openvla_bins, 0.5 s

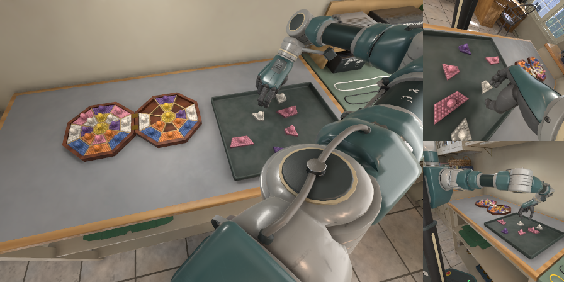R 199 -143 652, -1 53 85, -67 63 -40, 36, tips 15 21 124, 24 72 125, 7 73 125, -10 41 66, -21 39 60. Base. Head -46 57. Camera 1344, 0 -54 -84

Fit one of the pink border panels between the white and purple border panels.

184 134 132 127 110 99 96 128 128 128 128 128 128 128 128 128 128 128 128 128 128 128 128 128 128 128 128
